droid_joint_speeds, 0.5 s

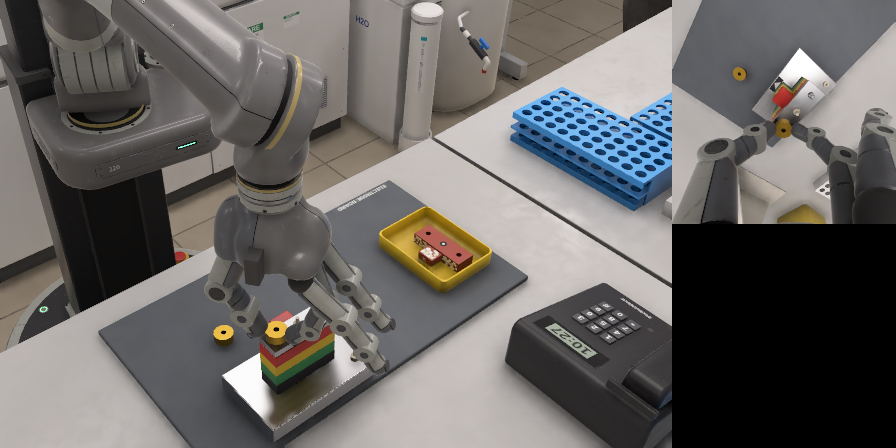R joints 22 39 35 65 -52 99 -66, 707 -31 130, 0 0 -100, 71 70 0, 19, tips 0 -23 175, 30 111 168, 0 20 178, -30 115 164. Torso joints 593. Base. Camera 1232 -297 769, -64 41 -65, 53 85 2

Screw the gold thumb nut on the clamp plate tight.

[-0.18, -0.05, -0.34, -0.01, 0.23, -0.04, 1.78, 0.97, 0.000, 0.000, 0.000, 0.000, -0.009, 0.005, 0.000, 0.000, 0.000, 0.000, -0.025, 0.016, 0.000, 0.000, 0.000, 0.000]
